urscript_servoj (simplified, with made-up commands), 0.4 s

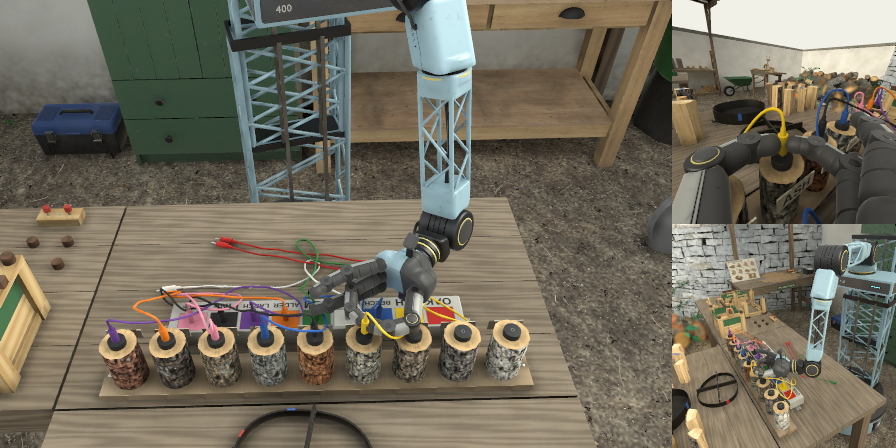R joints -12 79 0 88 67 -80 79, 852 -89 951, 60 -80 -7, -80 -60 0, 3, tips 0 -16 157, 30 94 176, 0 11 160, -30 103 173. Torso joints 723. Camera 1418 -291 1751, -70 19 -69, 28 96 -1
servoj([-0.2144, 1.3863, -0.0081, 1.5364, 1.1680, -1.4003, 1.3703])
rq_move(249)
set_thumb([0.000, -0.016, 0.157])
set_index([0.030, 0.094, 0.176])
set_middle([0.000, 0.011, 0.160])
set_ring([-0.030, 0.103, 0.173])
set_torso([0.723])

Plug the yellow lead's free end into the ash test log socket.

servoj([-0.2146, 1.4094, -0.0063, 1.5146, 1.1680, -1.4004, 1.3713])
rq_move(255)
set_thumb([0.000, 0.004, 0.144])
set_index([0.030, 0.095, 0.176])
set_middle([0.000, -0.021, 0.136])
set_ring([-0.030, 0.108, 0.170])
